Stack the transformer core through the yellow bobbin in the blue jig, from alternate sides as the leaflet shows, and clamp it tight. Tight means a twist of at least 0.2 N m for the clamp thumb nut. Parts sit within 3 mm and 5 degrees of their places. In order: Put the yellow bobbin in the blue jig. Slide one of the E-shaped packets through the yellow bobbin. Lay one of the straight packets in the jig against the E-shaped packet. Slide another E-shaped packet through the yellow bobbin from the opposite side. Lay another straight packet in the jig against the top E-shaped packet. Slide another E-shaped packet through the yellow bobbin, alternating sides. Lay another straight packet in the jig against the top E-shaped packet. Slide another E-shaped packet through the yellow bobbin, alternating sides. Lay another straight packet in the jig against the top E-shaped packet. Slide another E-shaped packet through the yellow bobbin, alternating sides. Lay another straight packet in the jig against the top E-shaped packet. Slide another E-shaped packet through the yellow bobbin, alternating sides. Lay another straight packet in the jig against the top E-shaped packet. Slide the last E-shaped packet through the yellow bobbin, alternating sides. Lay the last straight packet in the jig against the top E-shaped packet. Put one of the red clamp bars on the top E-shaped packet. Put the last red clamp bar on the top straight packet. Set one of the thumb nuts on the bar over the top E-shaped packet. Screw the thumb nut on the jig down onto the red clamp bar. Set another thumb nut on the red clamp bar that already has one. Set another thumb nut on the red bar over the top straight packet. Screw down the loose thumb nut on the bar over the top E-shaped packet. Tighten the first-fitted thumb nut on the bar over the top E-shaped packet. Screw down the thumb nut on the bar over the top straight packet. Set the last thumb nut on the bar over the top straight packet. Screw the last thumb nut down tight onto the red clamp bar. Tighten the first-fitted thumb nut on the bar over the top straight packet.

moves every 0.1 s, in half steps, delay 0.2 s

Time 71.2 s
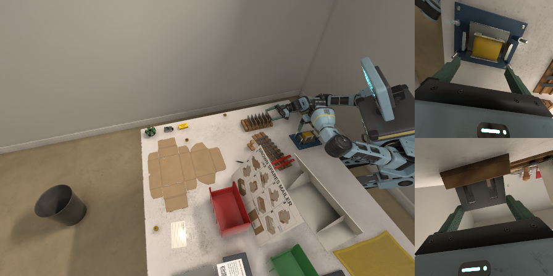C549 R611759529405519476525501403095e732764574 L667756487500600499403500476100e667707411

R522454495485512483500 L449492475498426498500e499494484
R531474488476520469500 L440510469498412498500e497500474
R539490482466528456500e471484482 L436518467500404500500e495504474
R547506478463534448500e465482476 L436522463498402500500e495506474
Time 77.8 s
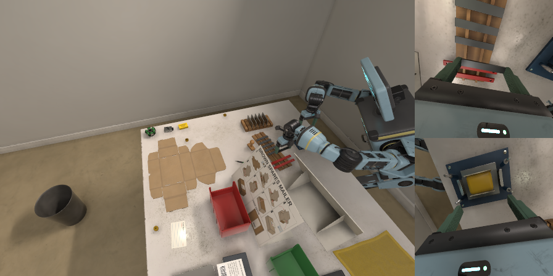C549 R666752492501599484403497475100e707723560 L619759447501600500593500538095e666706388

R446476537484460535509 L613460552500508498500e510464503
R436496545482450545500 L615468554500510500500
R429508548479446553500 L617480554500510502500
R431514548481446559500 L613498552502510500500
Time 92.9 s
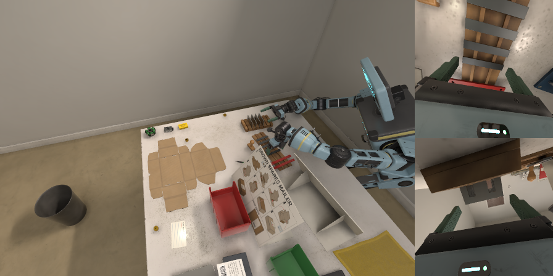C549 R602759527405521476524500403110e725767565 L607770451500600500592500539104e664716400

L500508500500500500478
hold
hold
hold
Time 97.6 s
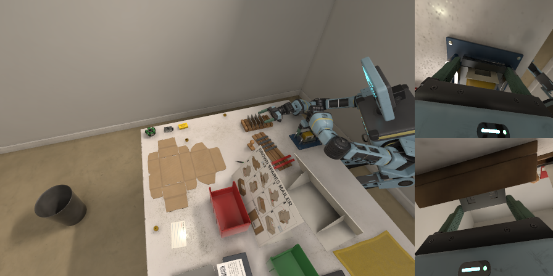C549 R597762525405518475525501403096e721765561 L667768487499600500597501523100e666711410

R498500500
R498498500
R500492500 L500498500
R500480500 L500494500
R500464500 L500484500
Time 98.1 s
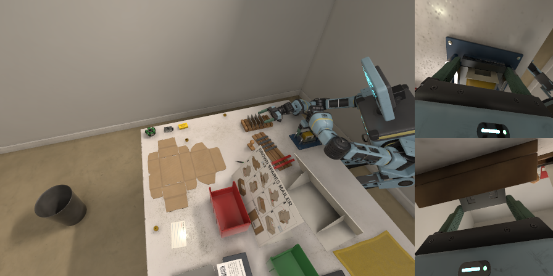C549 R596762525405518475525500403095e721765561 L667768487500600500597500523100e666711410

R502452500 L500464502
R506446500498502498500 L498444504
R514446501490506491500 L496424504
R522454499483512483500 L490416501
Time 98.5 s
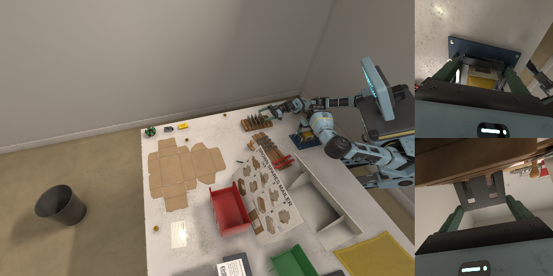C549 R597755525405519475525500403095e720762562 L667764487500600500597500523100e666709410

R536466496472522470500 L468430494498498498500e510462503
R546480492462530458500e483496483 L445454487498496498510
R555496489457536450500e479488479 L415482475498494498500
R561504485455538446500 L392504468500492496500
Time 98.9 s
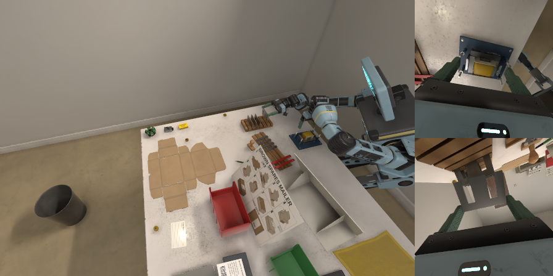C549 R602745525406529482514485402095e718762561 L664747487500600499597500524100e668701411

R565526481457540444500 L382524460500490496500
R567536478459540442500e477484475 L380532456500490498500
R573542474461540440500e482466499 L383538450500492500500
R582540472465538438500e485452517 L387544444500492502500
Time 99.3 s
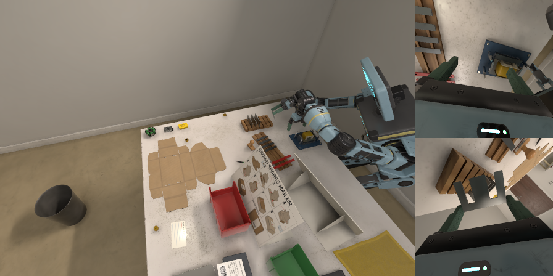C549 R613746523417555492480457412095e714759555 L645746481503600499596497528110e667704410

R592532473469538438500e489448523 L395550440500492504500
R604522471471538436500e493446526 L401552439500494506500
R610512468473536434500e495446526 L419546448500494508500
R608506468477534437500e497450524 L442538463500496508500
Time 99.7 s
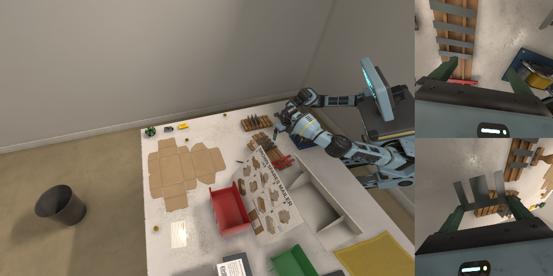C549 R630754517446584493437455437095e711751557 L620754470505600500594496535110e666710412

R596510467481530443500e499464516 L467528480500498506500
R578516466484524453500e501476512 L484516491
R554526469490514467500e503490510
R529530476495508482500e504496508
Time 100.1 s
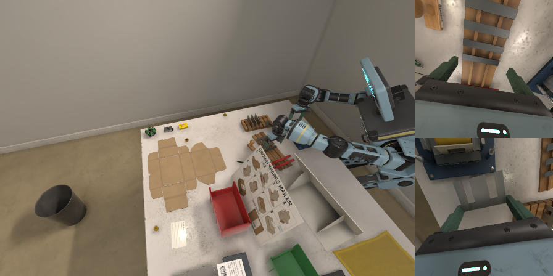C549 R655757509490598485406486468095e710741562 L604764460501600500592499538110e666715415

R513524483496504492500e504496506
R505516488e504494506
L500500500
hold
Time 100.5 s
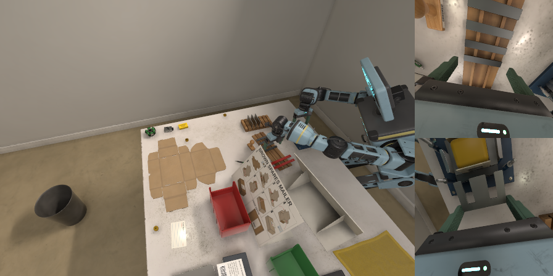C549 R663763504505598481403500476095e711740564 L604765459500600500592500538110e666715415

hold
L500500500
R500500500
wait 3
R502504500
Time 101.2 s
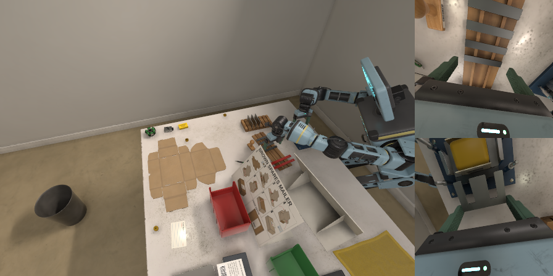C549 R663764503505598480403500476095e711739564 L604765459500600500592500538110e666715415

R502508498502500502500e502492506
R504512494504502502500e502486508
R504512492502502502500e502488506
R505510490502500502500e500492502
R505506488e498492500
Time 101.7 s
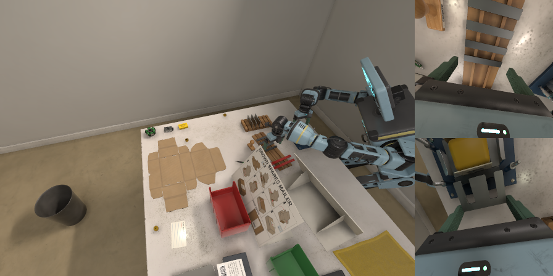C549 R664766503504598482403499477095e711738565 L604765459500600500592500538110e666715415

R503502488e498488502
R503500490e498484502
R502498494
hold
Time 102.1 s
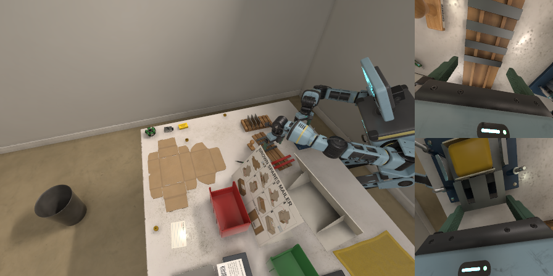C549 R665768500503598483403498477095e711736566 L604765459500600500592500538110e666715415

R500500498
hold
hold
hold
R502498496
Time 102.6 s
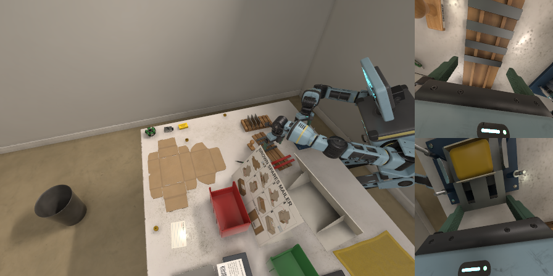C549 R665768500503598483403498477095e711735566 L604765459500600500592500538110e666715415

R502498492
R505500484502500500500
R505500476
R508498470 L500506500
R510498468 L500512500500498500500
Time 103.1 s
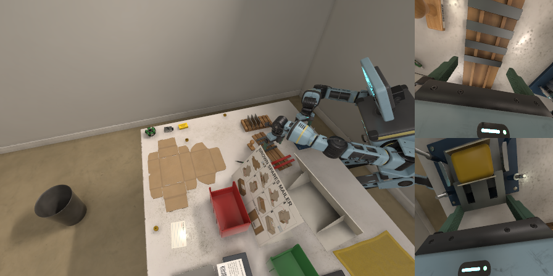C549 R665768498503598483403499477095e710735565 L604765459500600500592500538110e666715415

R508500470 L500520498
R507500476502500500500 L498524498500498500494
R505498484 L498526500
R502500492500500500510 L500522500
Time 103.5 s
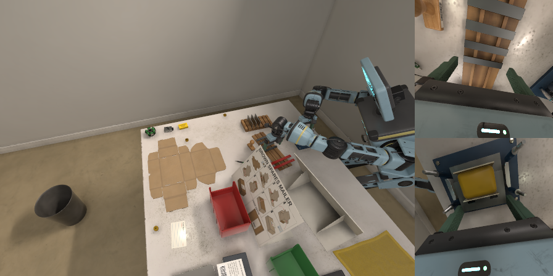C549 R667768492502599484403498477095e708735561 L604767459500600500592500539110e666716414

R502500496498500500506 L500514500
L500506500500500500478
hold
hold
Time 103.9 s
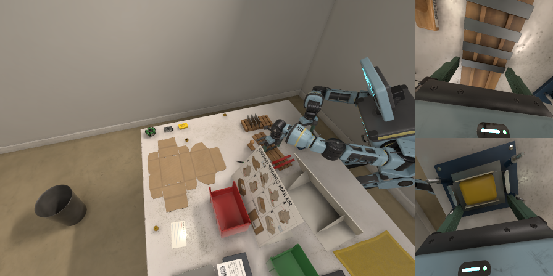C549 R667767489502599484403498477100e707734559 L603772459500600500592500540104e666719414

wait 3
R504500498
R504496500
R504486502
R502464508e498472504 L500496500
R501444512e499446510 L502490500
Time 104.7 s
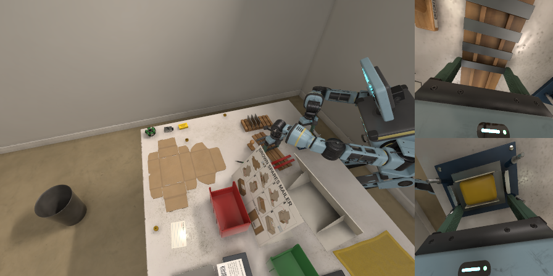C549 R667767489502599484403498477100e707734559 L603772459500600500592500540095e666719415

R499426516500498500500e500434508 L504476500
R491418516500496502500e504426508 L506462502
R475426521495488512500e507438510 L520450507500502498500
R458444528491476522509 L541444512498504496500
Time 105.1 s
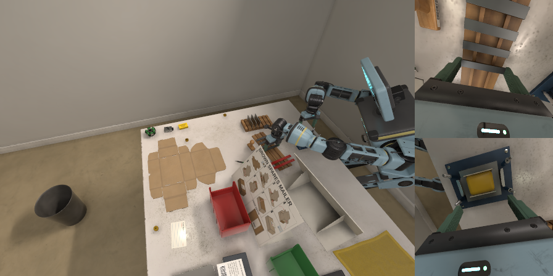C549 R667754492502599484403498476101e707725561 L604769459500600500592500540095e666718414

R436470537486460533500 L567444520498506496500
R418492540484448545500 L589448525498506494500e498466454
R408508543483444555500 L601452525498508496500e502466454
R405512545485444561500 L609456524500508496500e502468460
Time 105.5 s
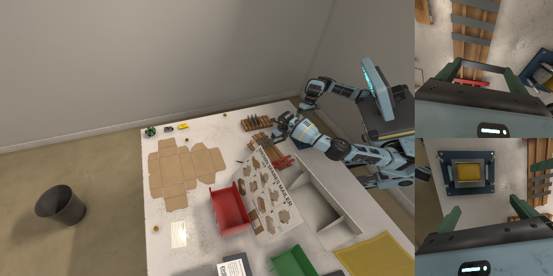C549 R656744498487596475414477455110e710717565 L615757462502600499593499536095e666712408

R407512547488446567500 L613462522500508498500
R412512543492450570500 L613470520500508500500
R412514543498456574500 L615480518502508502500
R416514542502464578500 L613492516502508502500e505482482
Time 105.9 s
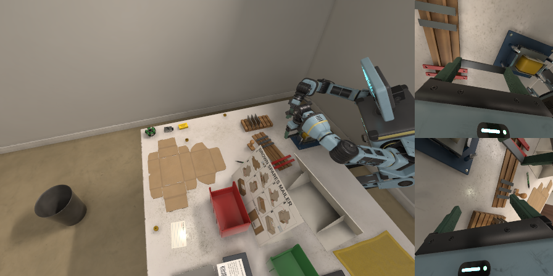C549 R636746508461580455459441431110e715728573 L639748467502600498595499531095e666705399

R422514540508472579500 L608508512502508500500
R428516540516482579500 L596522509502506500500
R430520536524496577500 L572530506502504498500
R432524532530506572500 L546528504
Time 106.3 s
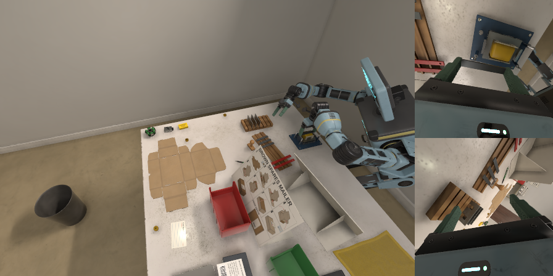C549 R618749517436553444515437424110e720741576 L662748470499600499597501525095e667701395

R439526525537514560500e501526488 L524520503500502498500
R445526517540520546500e493522480 L508512500
R453522512538520536500e488540461 L502506500
R458526506535520526500e485548451
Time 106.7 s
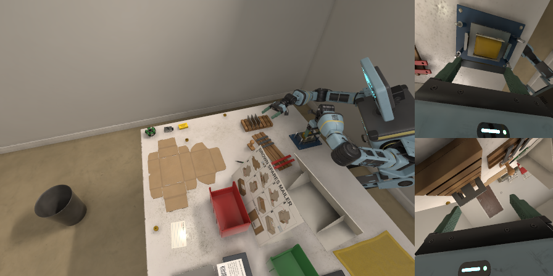C549 R605754523416531455535467412110e722750574 L671753471500600500597501524095e666704395

R466520504525516515500
R478512499514510507500
R490502497
R498502498500502502500
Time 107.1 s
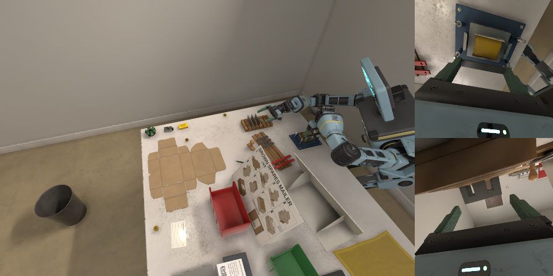C549 R595759525406521474526499404110e719757566 L671754471500600500597500523095e666704395

hold
hold
hold
R500500500
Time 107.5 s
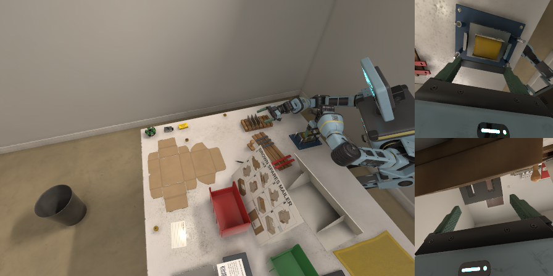C549 R595759525405520476525500403110e719759564 L671754471500600500597500523095e666704395

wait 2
R496502500 L500506498
R490506499 L500514498
R486510497500500502500 L500528496
R482512497500500504494 L502538496
R482510495 L500542498
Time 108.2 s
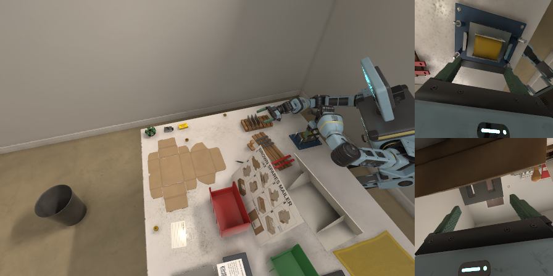C549 R594760525405520476525500403110e718759563 L671755471500600500597500523095e666705395

R484504495 L500540500e498512500
R488502497 L500528502e498510498
R492502498500500502478 L500518504e498510500
L500510502
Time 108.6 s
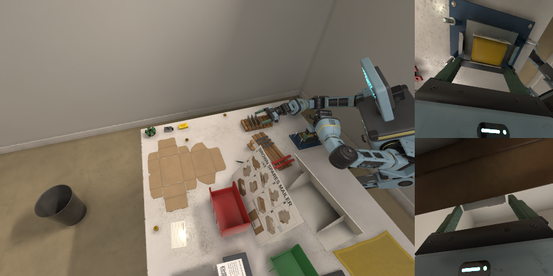C549 R590762524405519475525500403104e716758560 L671764470500600500597500523095e665709394

L500504502500500500510
L500502500500500500505
hold
hold
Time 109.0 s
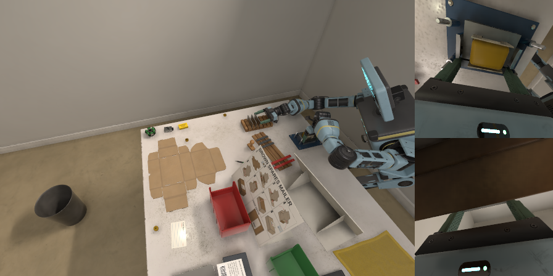C549 R589762524405518475525500403096e715758559 L671767471500600500597500523100e665710395

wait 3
R500498500
R500492500
R500478500 L500494500
R500462500500500500500 L500486500
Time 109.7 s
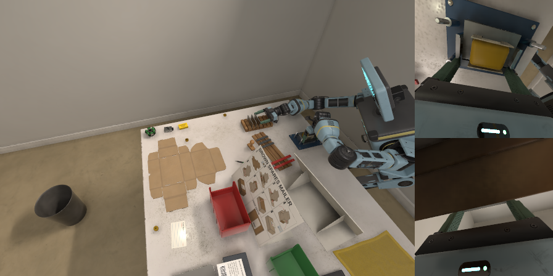C549 R589762524405518475525500403096e715758559 L671767471500600500597500523100e665711395

R504448500 L500472498
R506434500498500500500 L500458498
R508420502498500498500e495458518 L500440498
R510408503498500498500e493448520 L500428496
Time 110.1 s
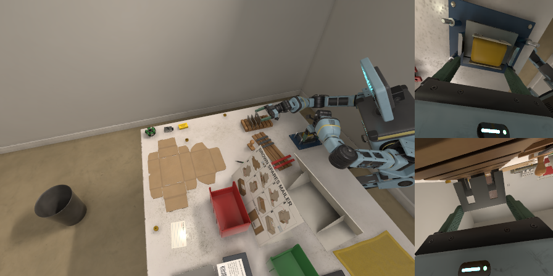C549 R589755524405518476525500403096e714755560 L671764471500600500597500523100e665709394

R508406502 L500428496
R504412500 L500436498
R500432500502500502500 L500454498
R500456498 L502472498
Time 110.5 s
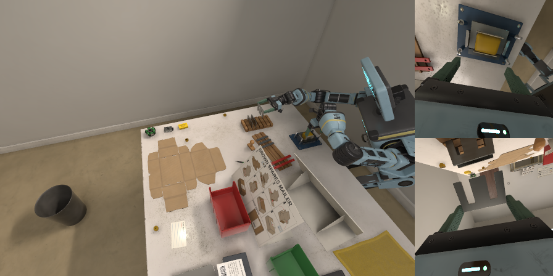C549 R591734524405519476525499403096e713746564 L671747470500600500597500523100e667702394

R498480500502500502500 L500488500
hold
R500500500
hold
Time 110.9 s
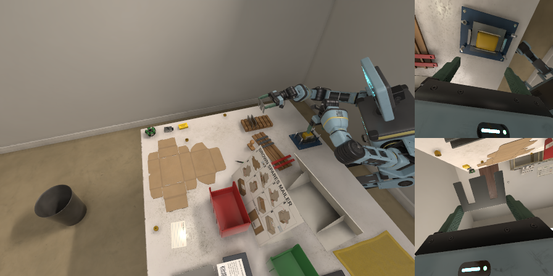C549 R591725524405519476525500403096e711740564 L671742470500600500597500523100e668699394

B500500501
B503497509
B508492523
B513486539
B517482553
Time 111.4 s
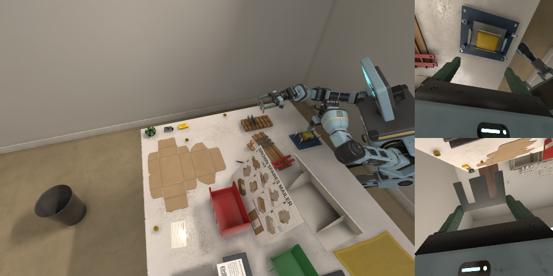C549 R590725523405518475526501403096e710740564 L671742469500600500597500524100e668699393

B520479562
B522478566
B522479566
B520480562
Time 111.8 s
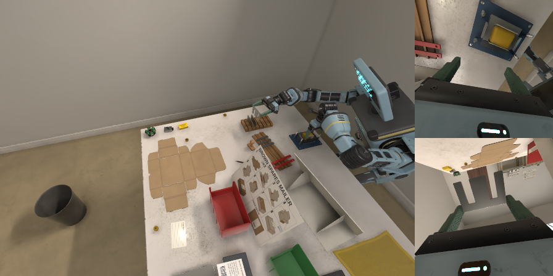C549 R577725501410518461540500408096e689740560 L665742460500600500592500539100e673699385

B517483554
L502498500 B513487541
B508492525
B503497510
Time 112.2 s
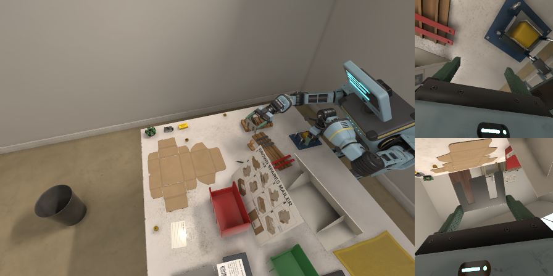C549 R564726472419519445556500417096e664740550 L658742448500600500583500555100e681699376

hold
hold
hold
hold
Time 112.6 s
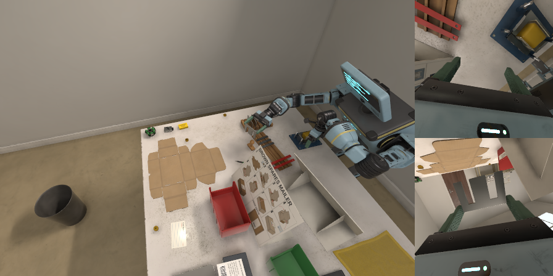C549 R562726464422519441560500420096e658740547 L657742445500600500581500559100e684699374

R514504495506496498500 L499496486500494500500
R533506488512492495500 L498492468500486500500
R561512475523486489500 L493486442500474498500
R588522467535480486500 L490482415498462498500
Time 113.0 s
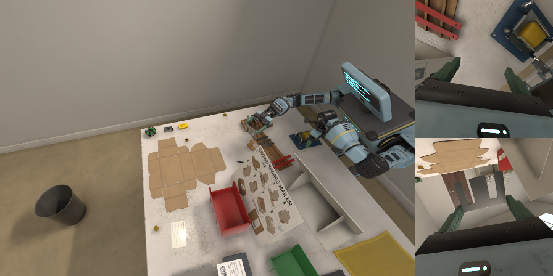C549 R563726464422519441560501420096e658740548 L658742445500600500580500559100e684699373

R610528460545476482500 L490476393498452498500e548492432
R626530459551472481500 L490474379500446498500e558492427
R634530461551468479500 L491472373500444498500e560498431
R636532465551468479500 L493474373498442498500e562504435
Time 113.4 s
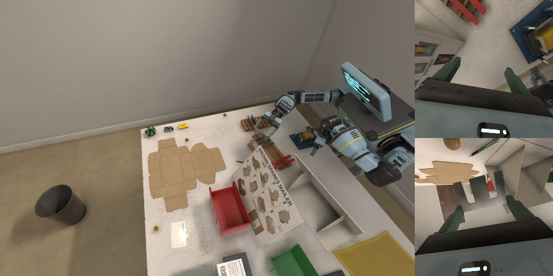C549 R578730458431538438570511429096e658735551 L656739430501600499564500577100e691698361

R636532473551468481500 L497472376500442500500e561504443
R637530477551468483500 L499468378500446502500e563500449
R637528479553466483500 L504466390498452502500
R637526481553466483500 L507468408498458502500
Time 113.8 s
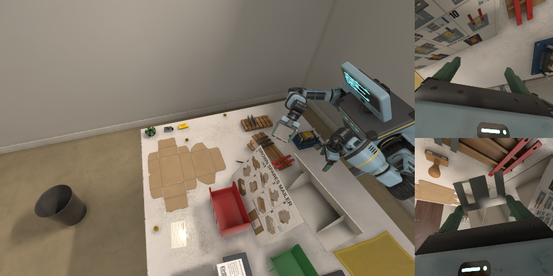C549 R607737451453570446586522453096e656726547 L654733402502600500526499597100e705699346

R637526485553466485500 L505476438498472502500
R637528491553466485500 L504484462498484502500
R634532505553468483500e508450430 L501492482498492500500
R627538521553470483500e513426445
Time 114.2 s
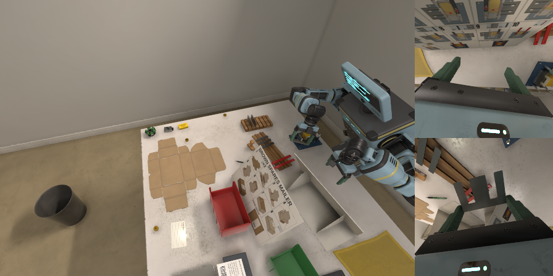C549 R637743447474591469596523485096e655717534 L656726380500600501491499600100e715699339

R606546536547476482500e516432461 L500500502e496502502
R586552545541482484500e514454471 Le500492502
R556550543529488490500e509472486
R528544534516494495500e502492498
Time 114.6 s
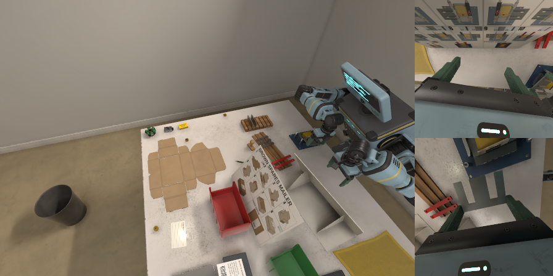C549 R667752450490599506598508517096e657705522 L656724376500600500486500599100e716699339

R509532521506498496500
R501520512
hold
R500502500
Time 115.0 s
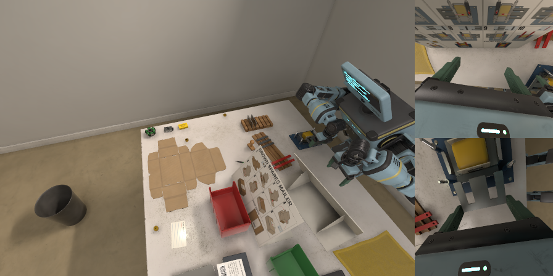C549 R675762458495598520597500523096e658702521 L656724377500600500486500599100e716698339

hold
R500500500
hold
hold
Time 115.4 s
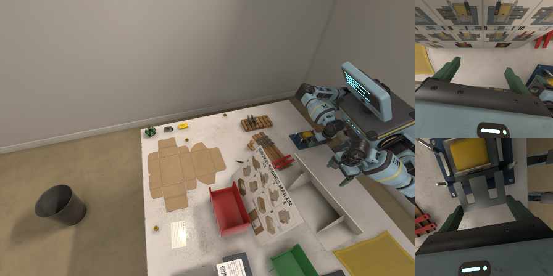C549 R675763458495598520597500523096e658703521 L656724377500600500486500599100e716698339

hold
R498502502
R498508504
R496512506498500498500
R496512508
R495510510498500498500
R495506512
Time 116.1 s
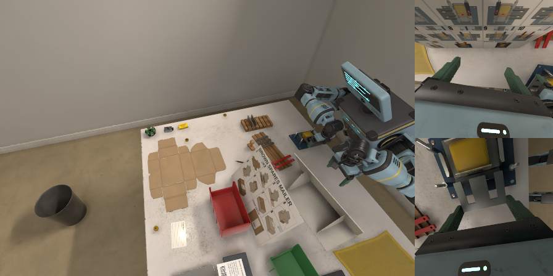C549 R674765459496598519597500523096e657704523 L656724376500600500486500599100e716698339

R495502512
R498500508
R500500506
hold
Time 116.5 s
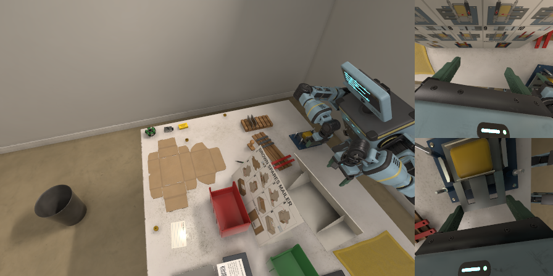C549 R673766461497598518597499523096e657706526 L656724377500600500486500599100e716698339

R500498502
hold
hold
hold
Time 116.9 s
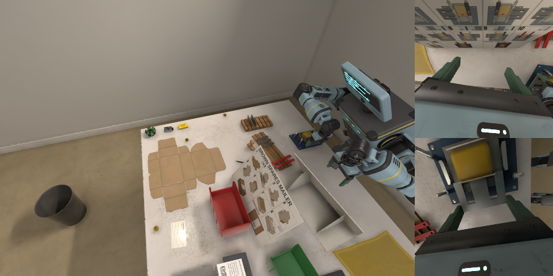C549 R673766462497598518597499523096e657706527 L656724377500600500486500599100e716698339

R498500504
R498500508
R495498516
R495498524498500500500
R492498530
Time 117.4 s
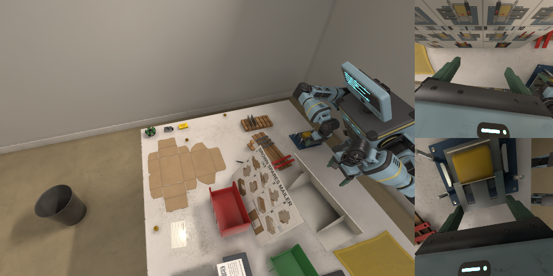C549 R673766464497598518597499523096e657706528 L656724377500600500486500599100e716698339

R490500532
R492500530
R493498526500500500500
R495498516
